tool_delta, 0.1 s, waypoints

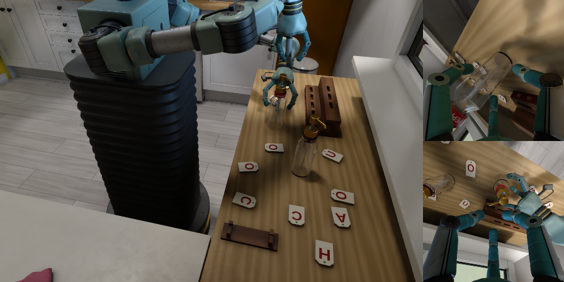R 262 407 908, 16 99 0, 34 -6 94, 37, tips 0 -27 147, 23 13 147, -23 13 147. L 259 627 964, -20 72 -66, 20 69 70, 79, tips 0 47 146, 41 -24 146, -42 -24 146. Base. Camera 701, 0 64 77, 100 0 0

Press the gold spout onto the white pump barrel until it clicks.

R460465490493472457501t500500500i501501500m499500500 L501501428500500501501t500501500i500499500m501500501 B500499500
